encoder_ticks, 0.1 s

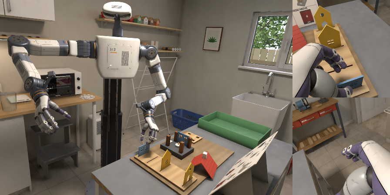R joints 96 75 -122 100 -119 5 -90, 599 -332 1170, 29 71 -64, 93 -37 0, 96, tips 15 -12 123, 21 106 124, 4 106 125, -13 107 122, -28 104 102. L joints -1 27 -39 112 -11 -57 88, 456 96 954, 22 -45 -86, -90 -43 0, 36, tips 15 -21 125, 24 -72 125, 7 -72 125, -10 -40 66, -21 -39 60. Torso joints 927. Base. Camera 1392 -275 1515, -89 34 -29, 34 94 7
3138,2897,659,3191,691,2107,1028,96,15,-12,123,21,106,124,4,106,125,-13,107,122,-28,104,102,2033,2355,1601,3321,1924,1405,3055,36,15,-21,125,24,-72,125,7,-72,125,-10,-40,66,-21,-39,60,927,0,0,2048

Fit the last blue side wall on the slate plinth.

3138,2896,659,3190,691,2107,1028,96,15,-12,123,21,106,124,4,106,125,-13,107,122,-28,104,102,2031,2353,1602,3313,1921,1412,3057,36,15,-21,125,24,-72,125,7,-72,125,-10,-40,65,-21,-39,59,927,0,0,2048
